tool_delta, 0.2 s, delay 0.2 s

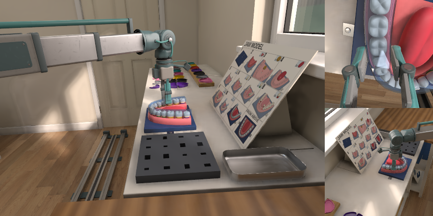R -1 272 811, 0 100 0, 29 0 -96, 33. Base. Camera 338, -2 36 93, 100 6 0

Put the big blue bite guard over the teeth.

R500500501500500500512 B500500500
